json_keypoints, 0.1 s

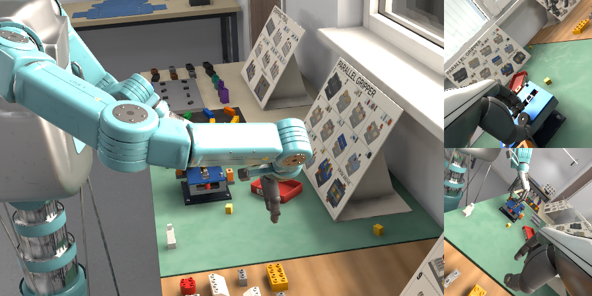R 523 -319 133, 0 0 -100, 2 100 0, 18, tips 15 24 124, 15 70 126, 6 43 74. L 385 32 94, 5 -2 -100, -98 17 -5, 30, tips 15 -24 124, 24 -69 125, 7 -69 125. Base. Camera 305 -1354 773, 11 90 -42, 99 -15 -6
{"right": {"points": [523.9, -319.3, 253.4, 523.1, -338.5, 133.4, 523.8, -300.3, 133.4], "thumb": [14.9, 23.5, 123.9], "index": [15.1, 70.1, 125.6], "middle": [6.1, 43.4, 74.3]}, "left": {"points": [379.0, 35.0, 213.4, 360.5, 36.8, 92.2, 409.4, 28.1, 94.9], "thumb": [15.4, -24.4, 124.3], "index": [23.8, -68.8, 125.0], "middle": [6.7, -69.4, 125.2]}, "base": [0.0, 0.0, 0.000]}

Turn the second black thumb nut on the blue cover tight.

{"right": {"points": [523.9, -319.1, 253.0, 523.1, -338.2, 133.0, 523.8, -300.2, 133.0], "thumb": [15.1, 23.3, 124.0], "index": [15.0, 69.9, 125.6], "middle": [5.7, 43.5, 73.8]}, "left": {"points": [377.9, 30.4, 210.4, 359.8, 26.8, 89.3, 408.6, 35.9, 91.9], "thumb": [16.0, -24.6, 124.4], "middle": [6.7, -68.8, 125.2]}}
